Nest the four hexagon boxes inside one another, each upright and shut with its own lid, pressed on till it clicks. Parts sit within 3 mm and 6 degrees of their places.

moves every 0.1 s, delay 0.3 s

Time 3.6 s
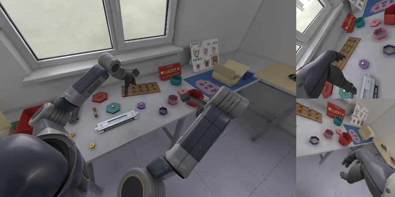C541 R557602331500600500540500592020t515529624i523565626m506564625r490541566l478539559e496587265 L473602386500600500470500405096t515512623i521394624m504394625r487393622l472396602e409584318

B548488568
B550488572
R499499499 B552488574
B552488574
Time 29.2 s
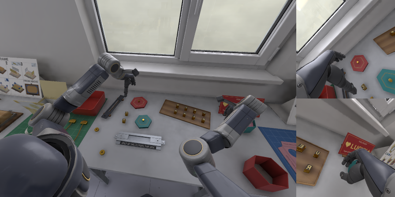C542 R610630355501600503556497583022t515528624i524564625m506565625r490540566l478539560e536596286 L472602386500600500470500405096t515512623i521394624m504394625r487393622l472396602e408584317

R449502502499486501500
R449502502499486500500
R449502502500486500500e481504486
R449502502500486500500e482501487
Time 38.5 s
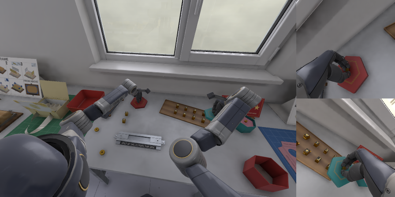C542 R597621355499600499538501592006t515536624i524557625m505556625r489542558l478541552e531592286 L482644406500600500481500402006t515465624i524443626m506444626r490459558l478459553e424599321

R552493496500509499500e538488507
R551493496501508500500e540488504
R549494496501507500500e540487502
R539495496500506500500
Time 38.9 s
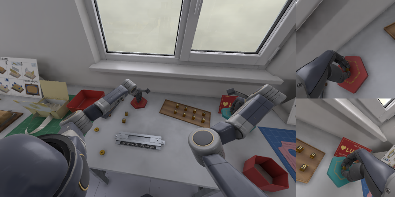C542 R620618354499600500553501585006t515536624i524557625m505556625r489542558l478541552e546587291 L482644406500600500481500402006t515465624i524443626m506444626r490459558l478459553e424599321

R526496497500504499500
R513497498
hold
R500499499501500500500
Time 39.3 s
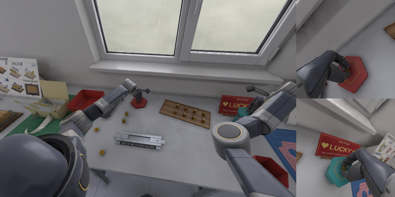C542 R641616353499600499562501579006t515536624i524557625m505556625r489542558l478541552e562581292 L482644406500600500481500402006t515465624i524443626m506444626r490459558l478459553e424598321

hold
R500501498
R499507498
R498513499500500499500
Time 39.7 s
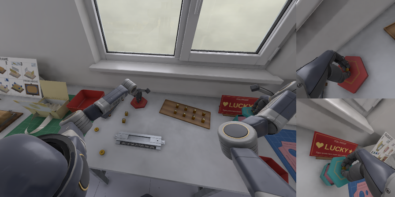C542 R644615352500600500563500578006t515536624i524557625m505556625r489542558l478541552e565580292 L482644406500600500481500402006t515465624i524443626m506444626r490459558l478459553e424598321

R498519499501500499500t500506499
R499522498502500499500 Lt502493498m500504498r500499499
R499522498501499499500
R499518499
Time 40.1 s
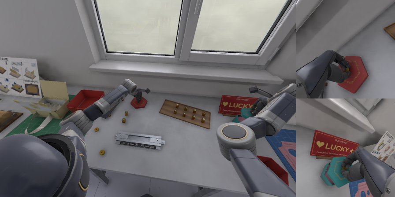C542 R644619352500600500563500578006t515536624i524557625m505556625r489542558l478541552e564582291 L482644406500600500481500402006t515465624i524443626m506444626r490459558l478459553e424598321

R499513499
R500510498
R500505499
hold
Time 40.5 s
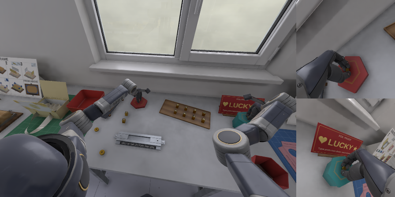C542 R643628352502600502562498578006t514536625i524557625m505556625r489542558l478541552e563588290 L482644406500600500481500402006t516465624i524443626m507445625r490458557l478459553e424598321

hold
R500503499
R500507499 Lt500493498
R499510498
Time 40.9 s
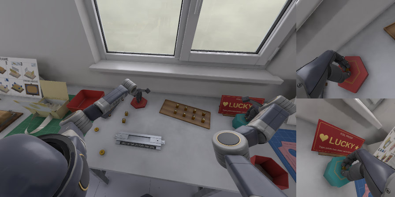C542 R643631352501600501562498578006t514536625i524557625m505556625r489542558l478541552e563589289 L482644406500600500481500402006t516465624i524443626m507445625r490458557l478459553e424598321

R500512499500500500500
R500514499e500502499
R500516499t502507498m501497499
hold
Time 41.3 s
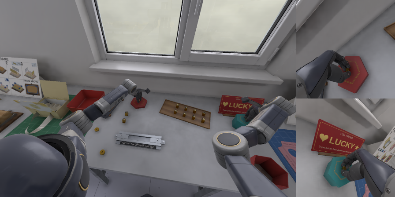C541 R644631353502600502562497578006t514536624i524557625m505557625r489542558l478541552e564590290 L482644406500600500482500402006t516465624i524443626m507445625r490458557l478459553e425599321

hold
hold
hold
R499504499
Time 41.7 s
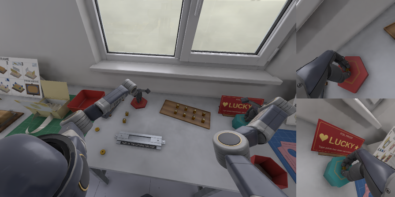C541 R645632353502600502562497578006t514536624i524557625m506557625r489542558l478541552e565589290 L482644407500600500481500402006t516465624i524443626m507445625r490458557l478459553e426599322

R499491497
R496476488500501500500
R492464476501503499500
R487466464501504499500e477498503
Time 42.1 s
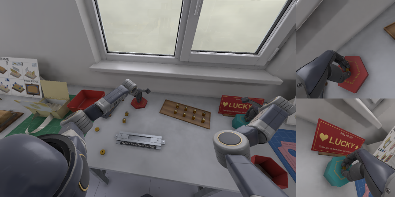C541 R644631353501600501562498578006t515536624i524557625m506557625r489542558l478541552e564589290 L482645406500600500481500402006t516465624i524443626m507445625r490458557l478459553e425598321

R485472455500505500500e475501501 L499499498
R485477451500505500500e477502500
R486478450500506500500 Lt499493498m499503499
R485478450499506501500
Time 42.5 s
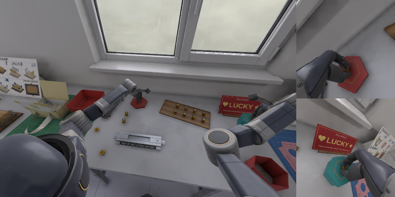C542 R639618341502600502566497575006t515536624i524557625m507557625r489542558l478541552e556588291 L482644406500600500481500402006t516465624i524444626m507445625r490458557l478459553e424599321

R484479450499506501500
R484485448499506501500e488501498
R484491447499506501500t500507498e488502498
R484495447499505501500e491504497
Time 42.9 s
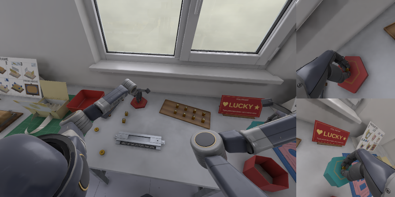C542 R632609320503600502572496569006t515536624i524557625m507557625r489542558l478541552e546590290 L482644406500600500481500402006t515465624i524444626m506445625r490458557l478459553e424598321

R485498449500504500500e493504497
R488499459500503500500e497504498
R491499471499502501500
R496500484
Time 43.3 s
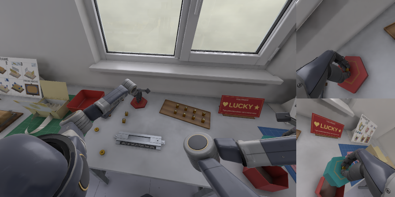C542 R625605297503600502578496563006t515536624i524557625m507557625r489542558l478541552e541591289 L482644406500600500482500402006t515465624i524444626m506445626r490458557l478459553e424599321

hold
hold
hold
hold
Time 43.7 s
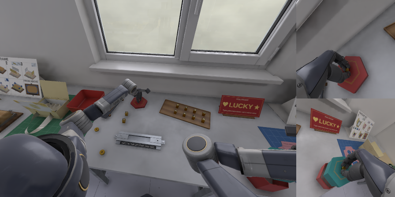C542 R622605287503600502579497561006t515536624i524557625m507557626r489542558l478541552e540592288 L482644406500600500481500402006t515465624i524444626m506445626r490458557l478459553e424598321

hold
R501506498500501499500
R501514498
R501521498
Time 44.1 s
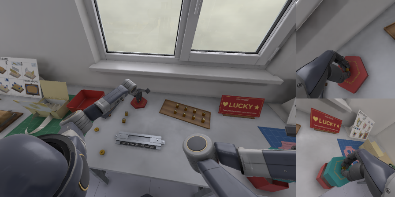C542 R622605287502600502579497561006t515536624i524557625m507557626r489542558l478541552e540592288 L482644406500600500481500402006t515465624i524444626m506445626r490458557l478459553e424598321

R501527499
R500531499e487518486
R500533499e487517485
R500529498e489515487
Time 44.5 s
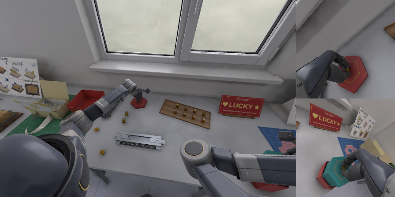C542 R622612287503600501580497560006t515536624i524557625m507557626r489542558l478541552e538597286 L482644406500600500481500402006t515465624i524444626m506445626r490458557l478459553e424598321

R500524498
R500516499
R500511499
R500505499
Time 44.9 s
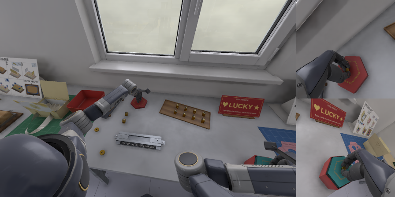C542 R622626287503600501580497560006t515536624i524557625m507557626r489542558l478541552e533605280 L482645406500600500481500402006t515465624i524444626m506445626r490458557l478459553e424599321

R500501499
hold
Rt499507498
hold
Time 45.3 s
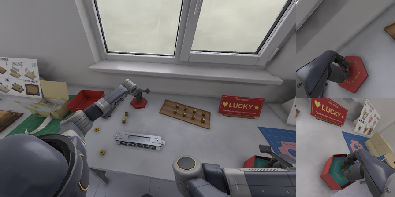C542 R622630287503600501580497560006t515536624i524557625m507557626r489542558l478541552e531607277 L482645406500600500481500402006t515465624i524444626m506445626r490458557l478459553e424599321

R501498499
R501497499t499506498m500497498
Rt500504499i499498499m500498499l501499501
Rr500500501
R501500499l501499502
R501502499
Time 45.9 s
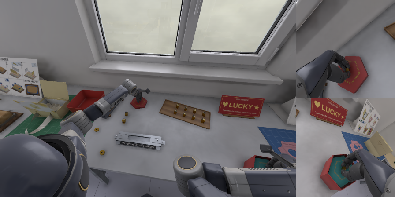C542 R622630287503600501580497560006t514536624i524557625m507557625r489542558l478541552e532607277 L482645406500600500482500402006t515465624i524444626m506445626r490458557l478459553e424599321

hold
hold
R500498499
R500497499500501500500
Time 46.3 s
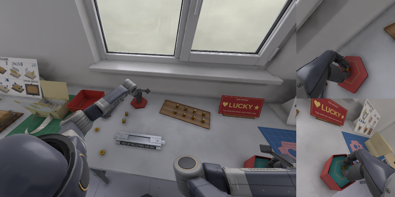C542 R623630287503600501580497560007t514536624i523557625m507558626r490542559l479540554e532607277 L482645406500600500481500402006t515465624i524444626m506445626r490458557l478459553e424599321

R500497499500503499500
R499499499500504499500
R499501499500504500500
R500502499
hold
